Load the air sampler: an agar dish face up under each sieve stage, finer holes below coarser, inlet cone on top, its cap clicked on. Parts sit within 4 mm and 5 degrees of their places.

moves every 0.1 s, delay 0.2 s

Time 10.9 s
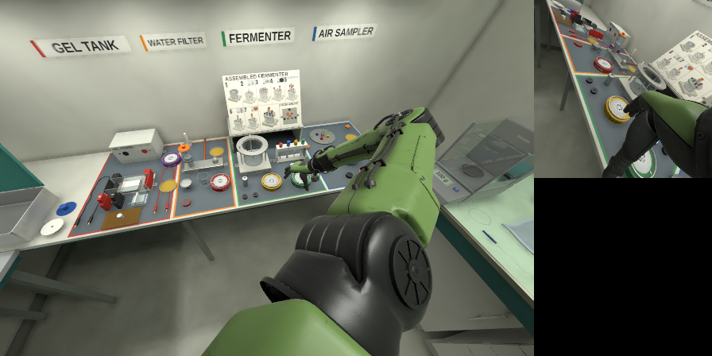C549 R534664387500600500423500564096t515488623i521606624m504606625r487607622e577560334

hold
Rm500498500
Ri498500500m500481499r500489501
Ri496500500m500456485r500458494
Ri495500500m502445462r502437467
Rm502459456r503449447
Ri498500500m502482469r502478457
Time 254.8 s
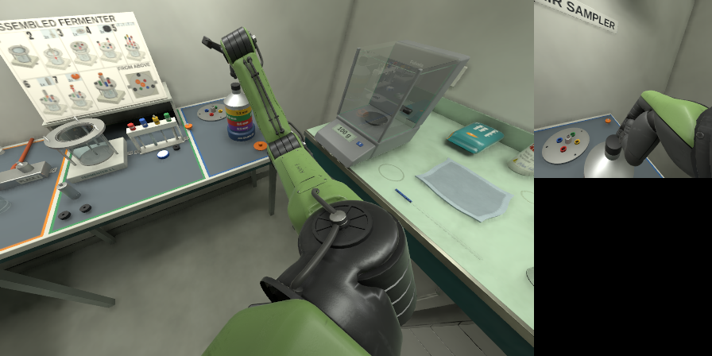C549 R473564429467585541536472589000t521544580i518546624m506544574r490540566e514583346

R509490480496513514500i500501500
R509492480497513514500
R509493480498513514500
R508493481498512513500i500499500
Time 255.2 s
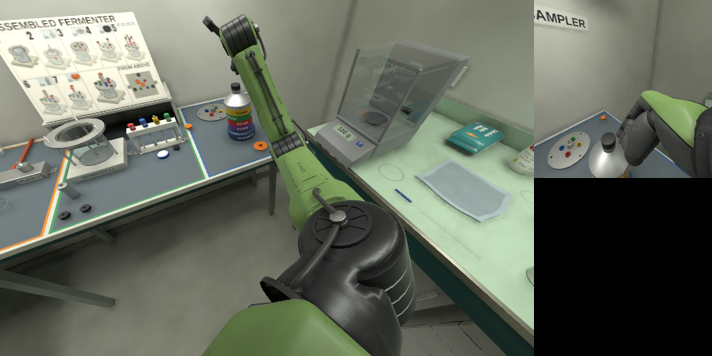C549 R476559420457579543556486581000t521544580i518547624m506544574r490540566e515582346

R507494484499510511500i500498500
R505496488499508508500i500499500
R503498494i500501500
hold
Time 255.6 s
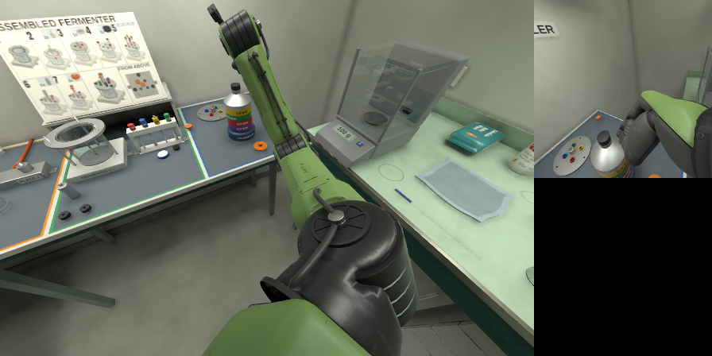C549 R479556413451572550570498571000t521544580i518547624m506544574r490540566e518583346

R500500500500500500500
Ri499502501
Ri499502501
hold
hold
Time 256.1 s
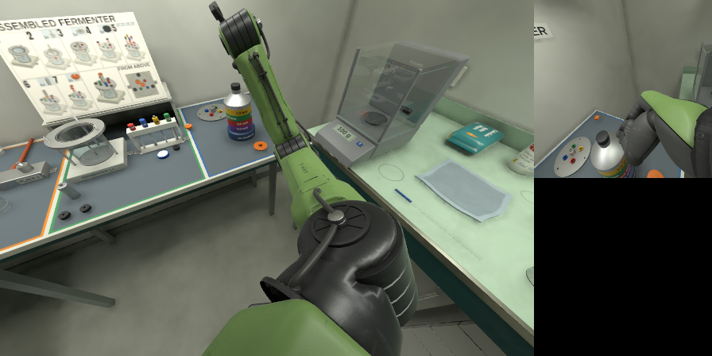C549 R480555412451571550572500569000t521544580i518546624m506544574r490540566e518583346

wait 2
R499500499i500502501
Rt500501508i499511503m500500505r500500501
Rt498490531i499525505m499506525r500499516
R500500500t496465543i501543502m498531545r498514542
Rt495446532i504546497m499557543r498544553
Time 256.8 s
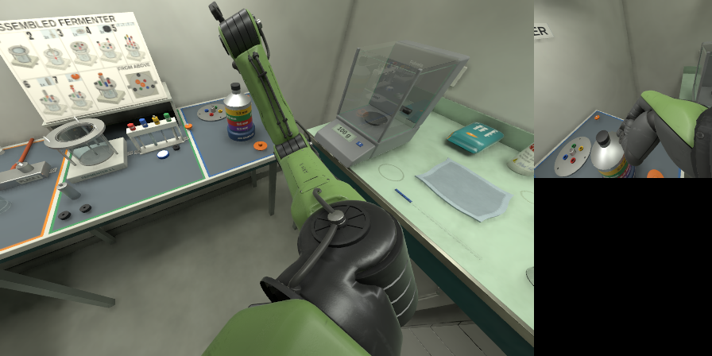C549 R480555412451571550572500569000t521544582i517550625m506543575r490540567e518583346

Rt496454513i502529497m502554525r497559537
Rt499476500i502514498m499528506r499551513
Rt500492498i502510497m499513499r500528500
Rt500497499r500513498
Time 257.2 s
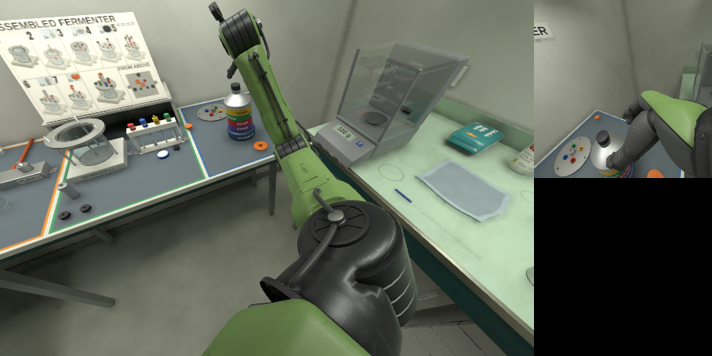C549 R480555412451571550572500569083t516496625i519596627m505593626r487577622e518583346

hold
Rr500502499
hold
hold
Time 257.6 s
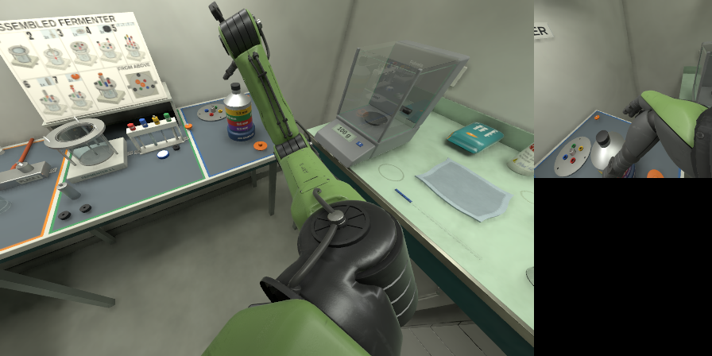C549 R480555412451571550572500569096t515488623i521603625m504606625r487606622e518583346

hold
hold
hold
hold
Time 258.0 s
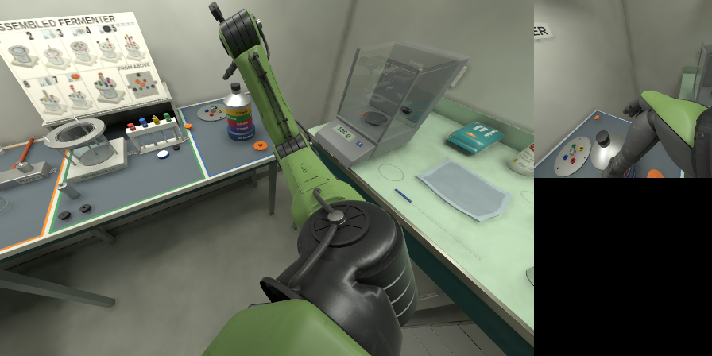C549 R480555412451571550572500569096t515488623i521603625m504606625r487607621e518583346

hold
hold
hold
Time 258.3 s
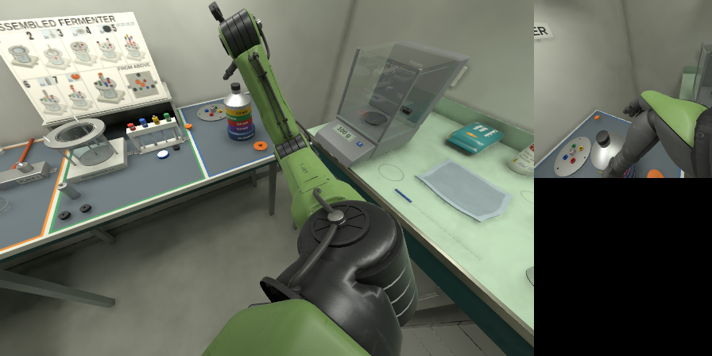C549 R480555412451571550572500569096t515488623i521603625m504606625r487607621e518583346

hold
hold
hold
hold
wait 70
done
